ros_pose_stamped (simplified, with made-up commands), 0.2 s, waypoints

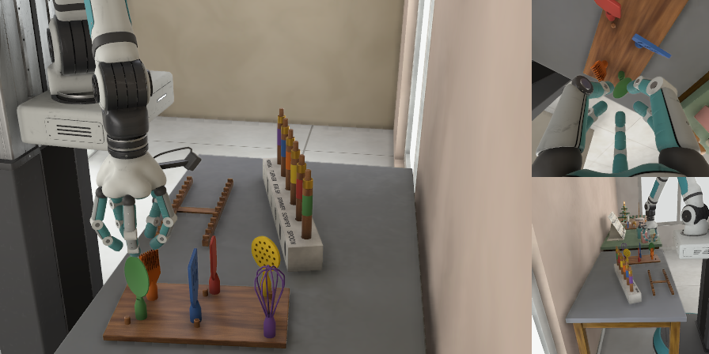R 308 -334 160, 0 1 -100, -30 -95 -1, 44, tips 0 -30 147, 29 -9 147, 18 25 146, -18 25 147, -29 -9 147. Base. Camera 723 -1164 669, -22 89 -41, 97 24 0
pose: {position: {x: 0.3081, y: -0.3341, z: 0.1595}, orientation: {x: -0.988, y: 0.152, z: 0.002, w: 0.003}}
gripper: {position: 0.0443}
thumb: {thumb_x: 0.0000, thumb_y: -0.0298, thumb_z: 0.1468}
index: {index_x: 0.0285, index_y: -0.0093, index_z: 0.1467}
middle: {middle_x: 0.0176, middle_y: 0.0246, middle_z: 0.1464}
ring: {ring_x: -0.0179, ring_y: 0.0245, ring_z: 0.1467}
little: {little_x: -0.0286, little_y: -0.0094, little_z: 0.1465}
base: {forward: 0.0000, left: 0.0000, turn_left: 0.000}

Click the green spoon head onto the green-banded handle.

pose: {position: {x: 0.3081, y: -0.3332, z: 0.1436}, orientation: {x: -0.988, y: 0.152, z: 0.002, w: 0.003}}
gripper: {position: 0.0441}
thumb: {thumb_x: 0.0000, thumb_y: -0.0299, thumb_z: 0.1468}
index: {index_x: 0.0285, index_y: -0.0088, index_z: 0.1468}
middle: {middle_x: 0.0172, middle_y: 0.0244, middle_z: 0.1465}
ring: {ring_x: -0.0181, ring_y: 0.0246, ring_z: 0.1467}
little: {little_x: -0.0287, little_y: -0.0095, little_z: 0.1465}
base: {forward: -0.0001, left: -0.0001, turn_left: 0.000}
